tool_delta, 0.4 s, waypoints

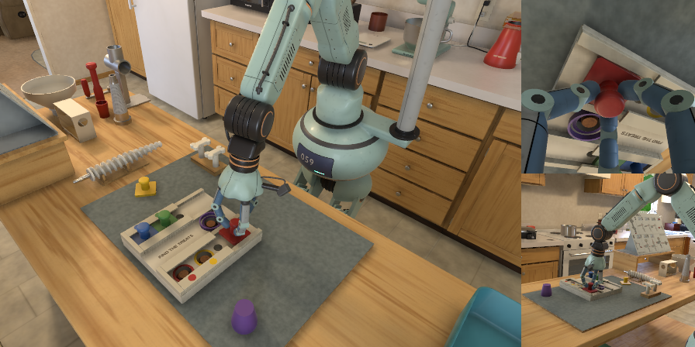R -38 559 542, -11 99 -12, -66 -16 -73, 21, tips 0 -18 146, 16 10 146, -16 10 146. Base. Camera 626, 2 61 79, 100 -3 0

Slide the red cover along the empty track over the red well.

R501501500500500500502t500498500i500501500m498501500 B500500500
